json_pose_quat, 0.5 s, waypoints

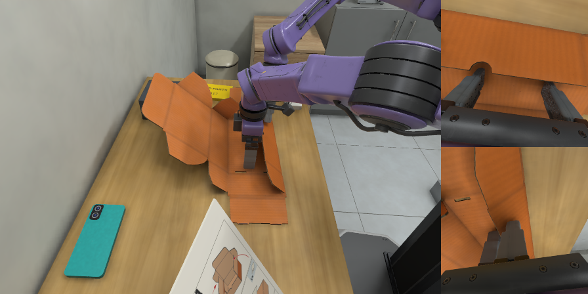R 487 -145 52, 2 32 -95, -99 -12 -6, 0. L 528 -36 15, 1 0 -100, -11 99 0, 94. Base. Camera 514 539 566, 12 -72 -69, -99 -16 0
{"right": {"position": [0.487, -0.145, 0.052], "rotation": [0.128, -0.742, 0.651, 0.097], "gripper": 0.000}, "left": {"position": [0.528, -0.036, 0.015], "rotation": [0.004, -0.057, 0.998, 0.000], "gripper": 0.094}, "base": [0.000, 0.000, 0.000]}

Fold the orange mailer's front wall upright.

{"right": {"position": [0.493, -0.144, 0.043], "rotation": [0.129, -0.741, 0.652, 0.096]}, "left": {"position": [0.528, -0.036, 0.007], "rotation": [0.003, -0.054, 0.999, 0.001]}, "base": [0.000, 0.000, -0.001]}
